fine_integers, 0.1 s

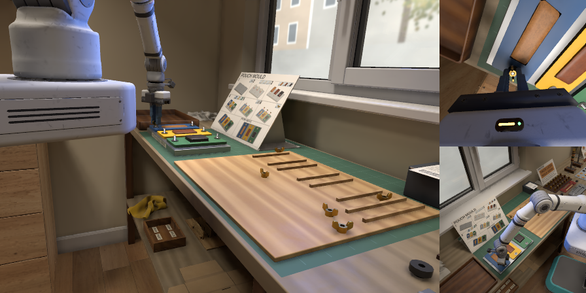R 505 438 60, 0 0 -100, 33 -95 0, 15. Base. Camera -95 -633 270, 64 73 -24, 76 -65 5
50523,43787,5963,-30961,-5177,-1,1479,0,0,0

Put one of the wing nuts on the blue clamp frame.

50527,43802,5847,-30960,-5203,1,4379,0,0,-4
